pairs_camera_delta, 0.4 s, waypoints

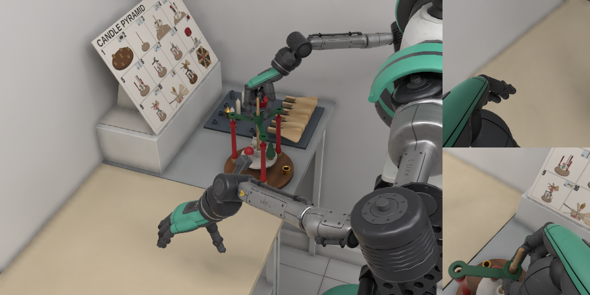R 102 -92 1502, -1 96 28, -98 -6 17, 12, tips 15 27 124, 16 63 125, 7 45 62, -10 43 56, -22 41 51. L -55 196 1121, 6 78 62, 93 17 -31, 96, tips 15 12 123, 21 -106 124, 4 -106 125, -13 -107 122, -28 -104 102. Base. Camera 1075, -6 -78 -62

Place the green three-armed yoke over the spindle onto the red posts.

R: position x=-1 y=+3 z=+2 grip=-12 thumb thumb_x=+1 thumb_y=+14 thumb_z=-3 index index_x=+2 index_y=-13 index_z=-4 middle middle_x=+0 middle_y=+0 middle_z=+0 ring ring_x=+0 ring_y=-1 ring_z=+0 little little_x=+0 little_y=+0 little_z=+0
